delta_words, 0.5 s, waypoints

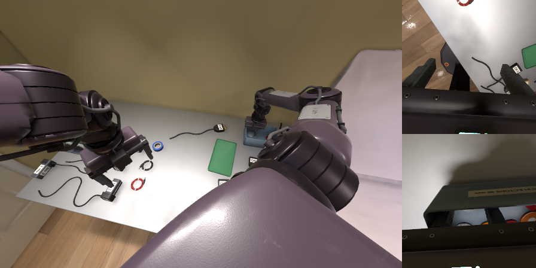R 313 696 568, 0 100 1, 98 0 -20, 47. L -198 372 178, 0 100 0, 72 0 69, 110. Base. Camera 1494, 0 78 63, 100 0 0

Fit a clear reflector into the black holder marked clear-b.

R right 0 tipaway 0 close 20 L right 0 tipaway 0 B500500500
